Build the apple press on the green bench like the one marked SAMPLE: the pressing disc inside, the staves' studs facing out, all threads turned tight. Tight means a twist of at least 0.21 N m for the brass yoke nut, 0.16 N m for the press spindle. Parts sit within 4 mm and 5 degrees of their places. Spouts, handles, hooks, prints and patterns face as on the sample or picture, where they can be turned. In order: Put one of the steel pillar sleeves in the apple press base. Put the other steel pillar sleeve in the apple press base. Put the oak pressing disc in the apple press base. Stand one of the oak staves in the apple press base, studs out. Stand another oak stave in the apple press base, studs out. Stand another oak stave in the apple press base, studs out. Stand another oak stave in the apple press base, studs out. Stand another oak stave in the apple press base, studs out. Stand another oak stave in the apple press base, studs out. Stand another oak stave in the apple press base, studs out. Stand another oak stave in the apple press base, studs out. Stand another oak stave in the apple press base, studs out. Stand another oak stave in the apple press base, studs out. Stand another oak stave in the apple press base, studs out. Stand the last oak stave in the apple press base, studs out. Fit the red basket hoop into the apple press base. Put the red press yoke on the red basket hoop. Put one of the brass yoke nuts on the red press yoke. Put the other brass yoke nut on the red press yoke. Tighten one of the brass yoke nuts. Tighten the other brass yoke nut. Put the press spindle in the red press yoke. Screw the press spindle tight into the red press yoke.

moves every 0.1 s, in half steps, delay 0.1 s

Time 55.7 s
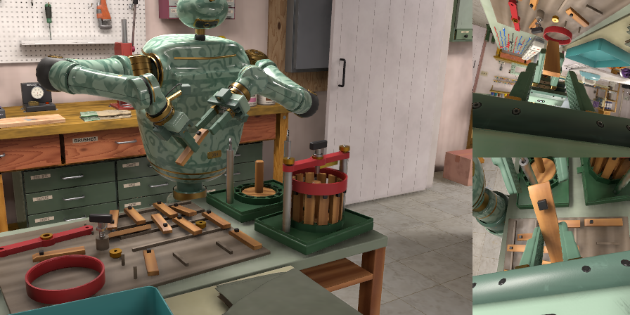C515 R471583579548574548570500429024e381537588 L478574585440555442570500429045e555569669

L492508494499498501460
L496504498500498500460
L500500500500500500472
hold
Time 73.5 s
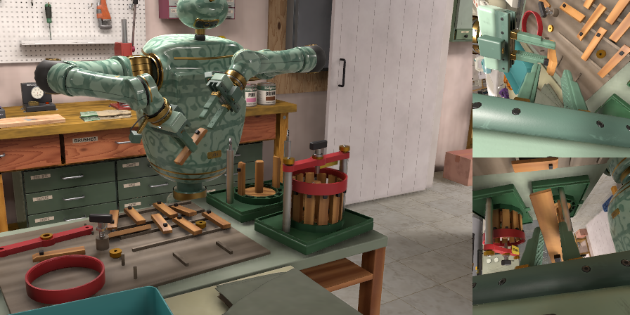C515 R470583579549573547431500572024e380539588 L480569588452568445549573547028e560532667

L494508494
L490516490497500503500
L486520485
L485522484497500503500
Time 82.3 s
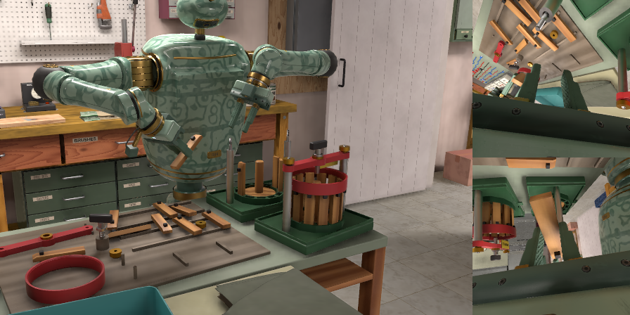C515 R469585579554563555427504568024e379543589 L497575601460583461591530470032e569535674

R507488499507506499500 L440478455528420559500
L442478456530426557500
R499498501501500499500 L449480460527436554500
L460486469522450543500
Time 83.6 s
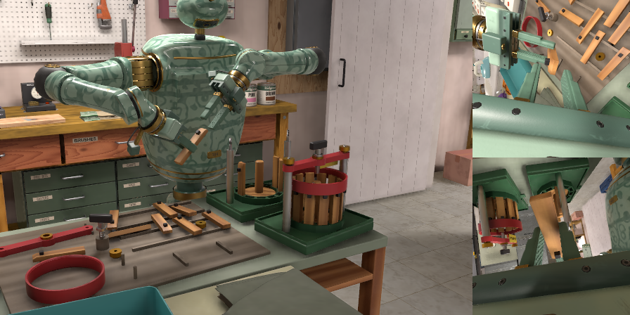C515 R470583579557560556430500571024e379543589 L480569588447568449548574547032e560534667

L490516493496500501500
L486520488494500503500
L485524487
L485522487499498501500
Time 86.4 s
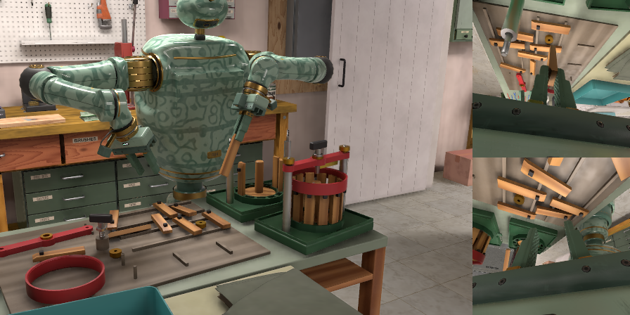C515 R440603579530590531408520533039e363544602 L503584602468590469534480408011e568542673

R440554513471470513500e475510532 L549512534483598456500
R440554513473470515500e478508532 L549514534487600457500
R440552513474468516500e481504529 L550512532490600460500
R440552513474468519500e480502525 L550512535491602462500
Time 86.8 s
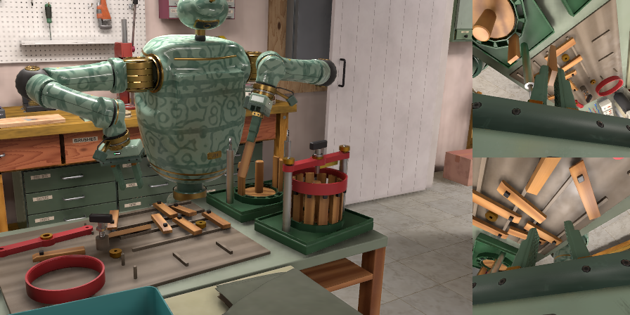C515 R427614581515597517401514508039e358546609 L513586609478595479459471414011e571544676

R445548511477470519500e484502524 L549510534495604466500
R453540509481474515500e487500518 L550512532498606469500
R466530508487482512500e491498511 L549512534501606472500
R477518505491488508500e496500504 L549512534502604473500
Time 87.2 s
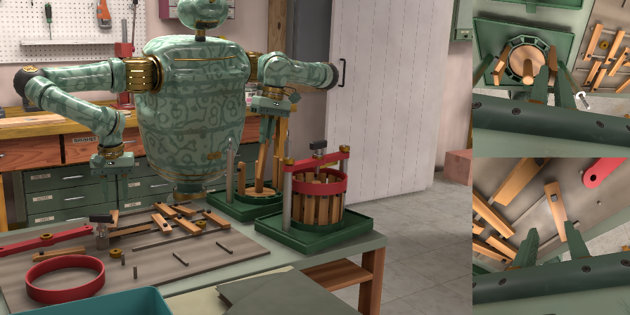C515 R417624583501600504401502488039e355546613 L525589617490599490403488477011e573547678

R489508503496494504500 L546518534505600479500
R496502501499498501500 L543526531508592482500
L535536522507574487500
L526544516506554492500
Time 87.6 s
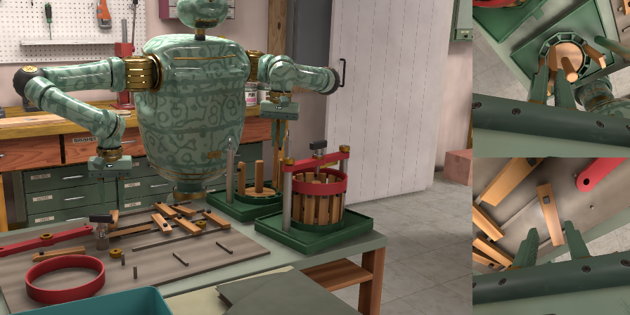C515 R416625583500600503401500486039e355546613 L532594622498600498405499532011e575553681

L512542510504530496500
L504532504503512497500
L501518501
R500500500
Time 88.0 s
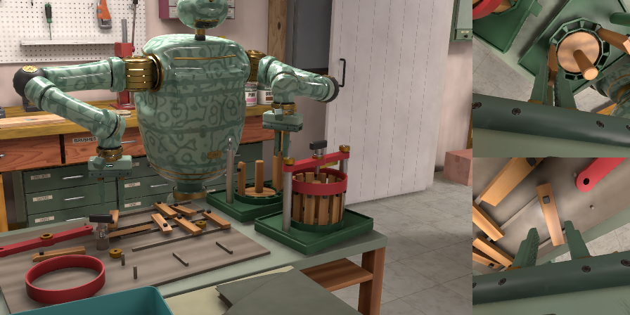C515 R416625583500600503401500486039e355546613 L534601623501600501410500545011e575558682

L499500501
hold
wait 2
R500506500 L499500501
R500514500497498500500 L499502501
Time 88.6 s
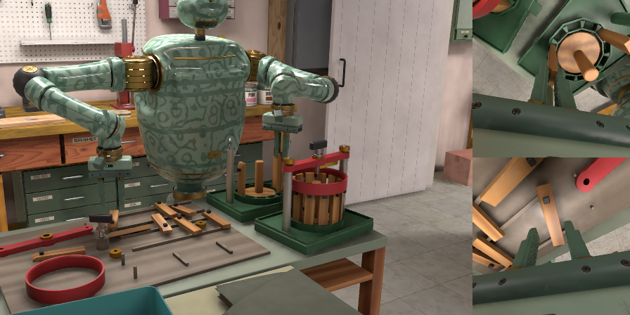C515 R416626583500600503401500486039e355546613 L534602623500600500410500544011e575558682

R499526499494498500500 L497506503499500499500
R500534497494498500500 L497508503
R499538499494498500500 L499508501
R499538499 L499510501
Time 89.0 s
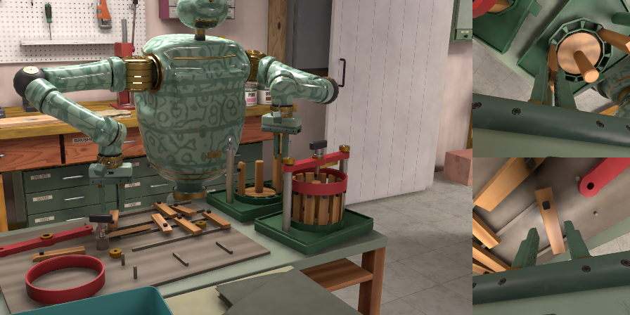C515 R416633583500600499401500485039e356546611 L534603623501600500410501544011e575559682

R500532500 L499514501
R500524500 L500518500
R500514500 L500520500
R500506500500500500461 L499520501
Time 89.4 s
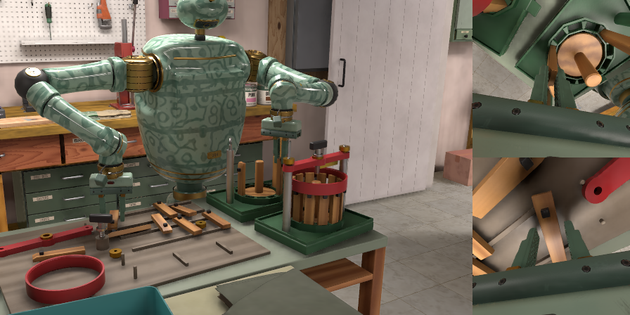C515 R416638582500600499401500485039e358547609 L534608623501600500410501544011e574562682

R499502501 L499516501
L500510500
hold
R500500500 L501502501
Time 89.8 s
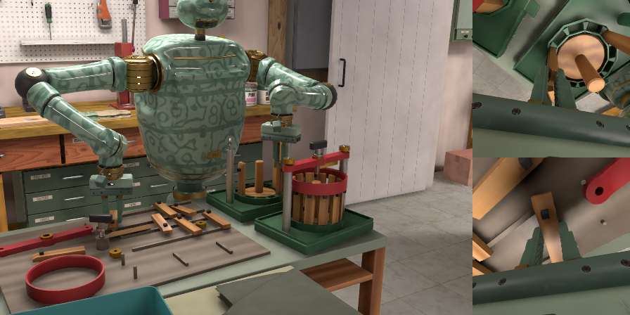C515 R416638582500600499401500485024e358547609 L534609623501600500410501544011e574564683

hold
hold
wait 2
L500502500500500500513
hold
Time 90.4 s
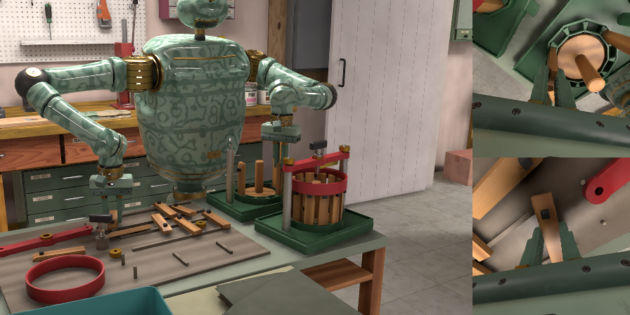C515 R416638582500600499401500484024e358547608 L534609623501600500410501544023e574564683

hold
hold
R500496500 L499494501
R500488500 L499482501499496501500
R503474500500496500500 L500464500497484503500
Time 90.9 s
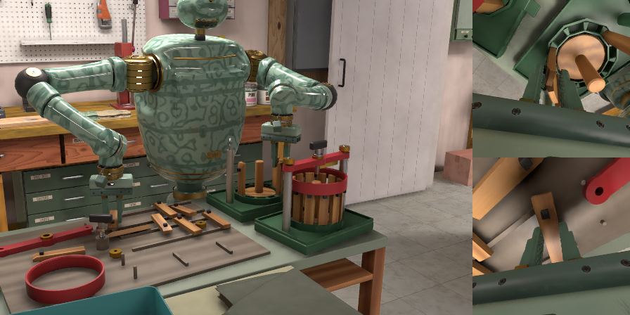C515 R416637582500600499401500484024e358547609 L534609623501600500410501544024e574563683

R508462503503490497500 L500446500496466504500
R520454501504478493500 L499436499494444508500
R530452499507466490500 L496432498494422514500
R540452498509456489500 L493436496494406520500
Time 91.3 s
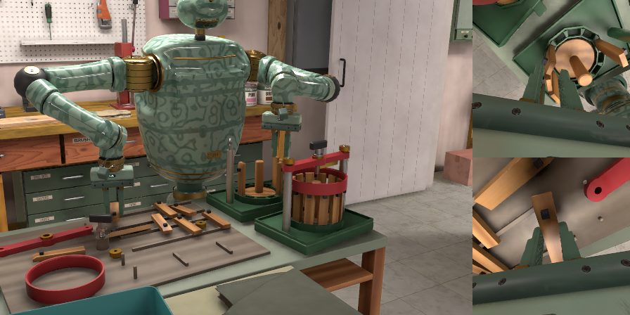C515 R419628582504600502405504470024e357546611 L533596623496600495400496507024e577553684

R548452498509450486500 L485442490494398522500
R551456499509446483500 L474456484498396524508
R551458499509444480500 L464466476501398527500
R550458497506444478500 L454474469502398531500
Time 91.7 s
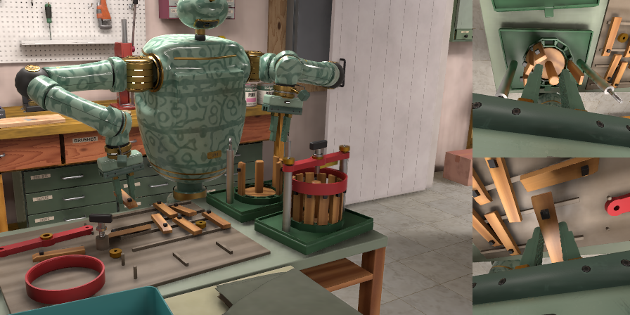C515 R428620582511599510421515441024e360545606 L529587620487598486418482446032e579544685

R551456499505446476500 L449480466505398534500
R551456499503446477500 L446482466509398536500
R551456499502446476500 L446480466512400539500
R551456499501446475500 L444480465513402540500
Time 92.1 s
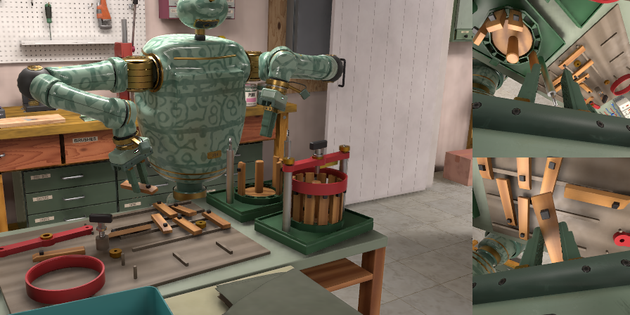C515 R439611582521596520453528416024e364545602 L519582613477594477481472406032e576539681

R550456497501448472500 L444480465516404543500
R550456500499448470500 L443482466519404546500
R551456499497448470500 L446480466520406547500
R551454499495450469500 L446480466521408549500
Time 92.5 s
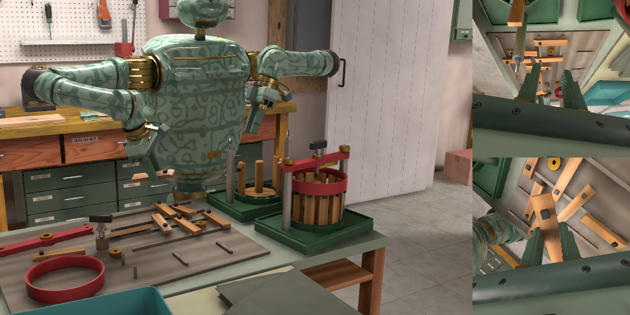C515 R449601581531590530494533406024e369544597 L507579605467589468553489416032e572535677

R551454499494450467500e525490477 L446480466525408553500
R548454498492452466500e525486479 L446480466528412556500e479492481
R550454497492452463500 L446480466530414557500e478496480
R550456497491454464500 L447480465531416559500e475488480
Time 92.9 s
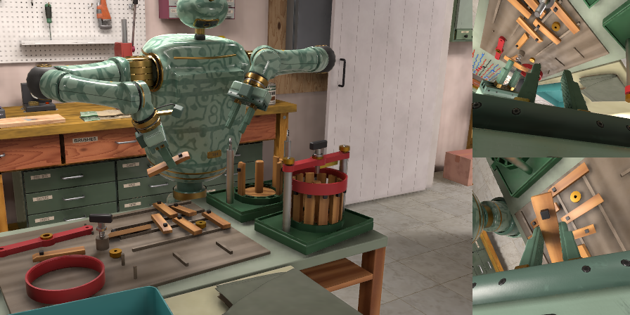C515 R460592581539584538535525410024e374542592 L496575598458581459589529466032e567533673

R548456498490456463500 L447478465535418560500e474484481
R542460501490462466500 L448480469534424559500
R534468501492470472500 L453482473531434553500
R524478499495480480500 L465486478524450543500
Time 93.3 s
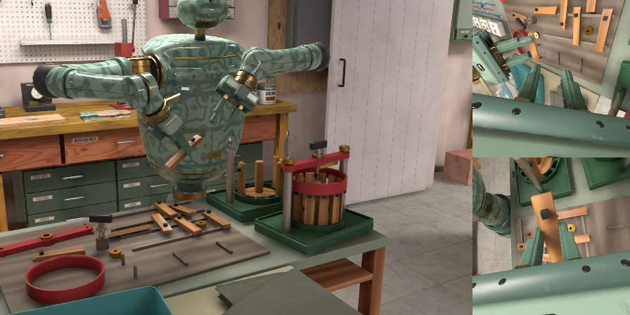C515 R470583580547575546566505425024e380541588 L484570590450572451566568532032e561529669

R514488500496488490500 L475490485518466530500
R506494500499496496500 L486494494509482519500
L494496497
L500498500501498501500
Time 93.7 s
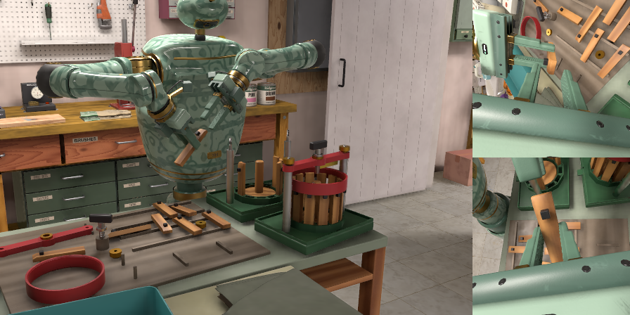C515 R472581580549573548570500428024e381541587 L480569588448568449549573547032e560529668

hold
hold
hold
L501500501499500501491
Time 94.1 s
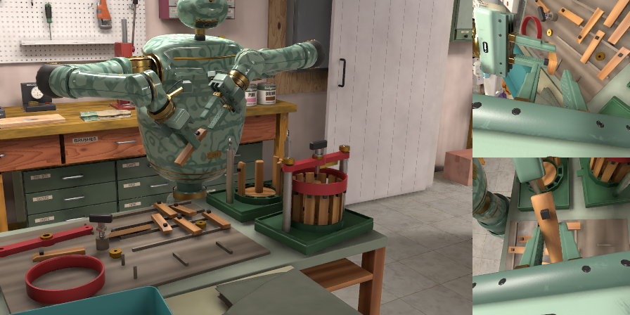C515 R472581580549573548570500428024e381541587 L480569588448568449549573548032e559528668

L499504499
L494508494
L489516488
L486520485499500501500
